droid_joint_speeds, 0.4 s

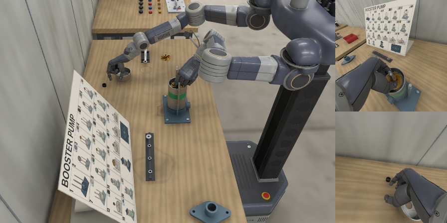R joints 23 79 -102 39 79 -32 54, 756 -187 47, 14 37 -92, 94 -35 0, 19, tips 15 23 125, 16 70 126, 6 44 74, -10 40 66, -22 39 60. L joints 3 100 -102 103 64 -102 163, 457 1 168, 33 -22 -92, -56 -83 0, 9, tips 17 -30 124, 16 -63 125, 7 -45 62, -10 -43 56, -22 -42 51. Torso joints 550. Base. Camera 586 985 959, -6 -71 -70, -100 7 2

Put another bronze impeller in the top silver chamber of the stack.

[-0.01, 0.00, 0.00, -0.02, 0.01, 0.00, -0.01, 0.81, 0.000, 0.000, 0.000, 0.000, 0.000, 0.000, 0.000, 0.000, 0.000, 0.000, 0.000, 0.000, 0.000, 0.000, 0.000, -0.03, -0.08, -0.08, -0.03, -0.09, 0.04, 0.02, 1.00, -0.003, 0.000, 0.000, 0.000, 0.000, 0.000, 0.000, 0.000, 0.000, 0.000, 0.000, 0.000, 0.000, 0.000, 0.000, 0.000, 0.000, 0.000, 0.000]
